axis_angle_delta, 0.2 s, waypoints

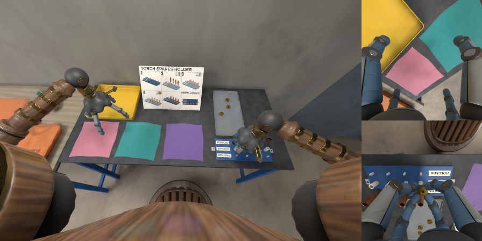R 382 -324 117, 1 0 -100, 71 71 0, 24, tips 0 -21 179, 23 0 179, 0 22 179, -20 0 178. L 528 441 168, 0 0 -100, 0 -100 0, 195, tips 0 110 179, 110 0 179, 0 -110 179, -110 0 179. Base. Camera 102 3 847, 51 2 -86, 3 -100 0

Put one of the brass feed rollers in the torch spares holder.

right position: -1.5 -0.4 -1.9; rotation: -0.09 1.00 0.01 0.3; gripper: 0.9; thumb: 0.0 1.1 -0.6; index: -1.6 0.0 -0.8; middle: 0.2 -1.5 -0.8; ring: 1.2 0.1 -0.6
left position: 0.0 0.0 0.0; rotation: 0.76 -0.64 -0.04 0.1
base: 0.0 0.0 0.0
